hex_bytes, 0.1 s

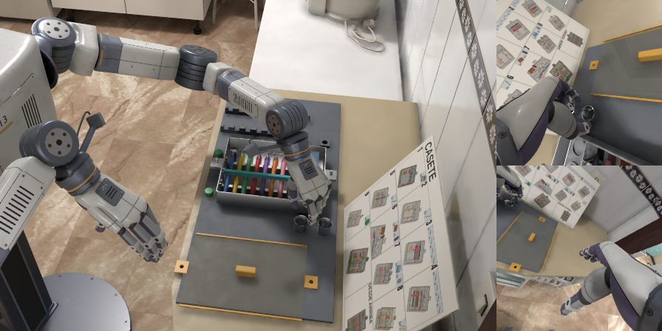R -190 810 637, 0 100 0, 94 0 -33, 96, tips 15 -12 123, 21 106 124, 4 106 125, -13 107 122, -28 104 102. L 142 1012 868, 0 100 0, -53 0 85, 26, tips 15 -18 124, 15 -76 125, 6 -43 74, -10 -40 66, -21 -39 59. Base. Camera 1078, 1 71 71, 100 -2 0

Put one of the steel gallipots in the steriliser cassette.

80080080080080080000080080080080080080080080080080080080080080080080480085A800800800BAF800800800800800800800800800800800800800800800800800800
